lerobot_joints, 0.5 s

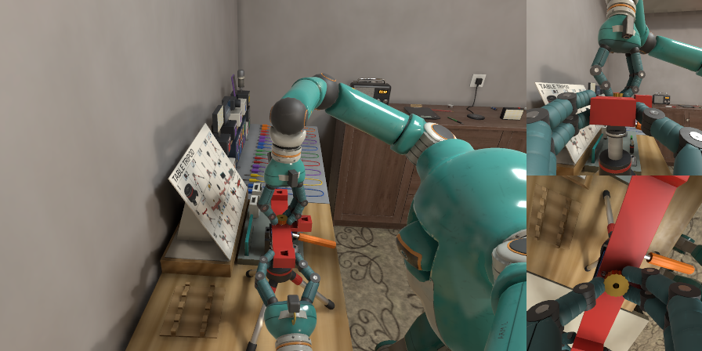R joints 130 44 -78 94 -69 91 52, 457 2 294, 3 1 -100, -89 -46 -3, 15, tips 0 -17 145, 12 16 146, -12 16 146. L joints 98 83 -111 112 51 66 113, 446 126 280, 13 -94 33, -99 -14 -2, 35, tips 0 26 144, 12 -27 146, -12 -26 146. Torso joints 419. Base. Camera 453 655 747, 6 -88 -47, -100 -8 1
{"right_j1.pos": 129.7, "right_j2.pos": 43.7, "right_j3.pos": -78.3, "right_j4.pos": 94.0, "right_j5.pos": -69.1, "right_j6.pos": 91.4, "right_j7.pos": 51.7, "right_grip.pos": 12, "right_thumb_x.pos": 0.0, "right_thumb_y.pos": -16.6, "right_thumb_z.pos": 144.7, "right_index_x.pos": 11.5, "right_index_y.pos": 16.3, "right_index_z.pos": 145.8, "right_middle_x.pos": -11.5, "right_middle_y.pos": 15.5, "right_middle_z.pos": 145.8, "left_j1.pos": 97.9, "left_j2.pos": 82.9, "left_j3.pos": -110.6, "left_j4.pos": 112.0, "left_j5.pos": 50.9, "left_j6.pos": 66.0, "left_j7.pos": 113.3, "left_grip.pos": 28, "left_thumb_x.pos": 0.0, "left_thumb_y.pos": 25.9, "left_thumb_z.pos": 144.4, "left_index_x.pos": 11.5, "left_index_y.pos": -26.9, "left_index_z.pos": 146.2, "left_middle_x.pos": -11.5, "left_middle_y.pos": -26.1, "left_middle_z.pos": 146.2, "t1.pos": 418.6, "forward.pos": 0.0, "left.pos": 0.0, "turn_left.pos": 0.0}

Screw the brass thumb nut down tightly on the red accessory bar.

{"right_j1.pos": 134.8, "right_j2.pos": 45.1, "right_j3.pos": -84.9, "right_j4.pos": 94.5, "right_j5.pos": -65.0, "right_j6.pos": 87.1, "right_j7.pos": 105.7, "right_grip.pos": 0, "right_thumb_x.pos": 0.0, "right_thumb_y.pos": 15.3, "right_thumb_z.pos": 127.1, "right_index_x.pos": 11.5, "right_index_y.pos": -10.8, "right_index_z.pos": 133.0, "right_middle_x.pos": -11.5, "right_middle_y.pos": -11.7, "right_middle_z.pos": 132.5, "left_j1.pos": 98.5, "left_j2.pos": 83.6, "left_j3.pos": -110.4, "left_j4.pos": 112.6, "left_j5.pos": 50.9, "left_j6.pos": 65.6, "left_j7.pos": 113.5, "left_grip.pos": 16, "left_thumb_x.pos": 0.0, "left_thumb_y.pos": -8.2, "left_thumb_z.pos": 128.4, "left_index_x.pos": 11.5, "left_index_y.pos": 1.4, "left_index_z.pos": 135.4, "left_middle_x.pos": -11.5, "left_middle_y.pos": 2.8, "left_middle_z.pos": 134.3, "t1.pos": 415.8, "forward.pos": 0.0, "left.pos": -0.1, "turn_left.pos": 0.0}
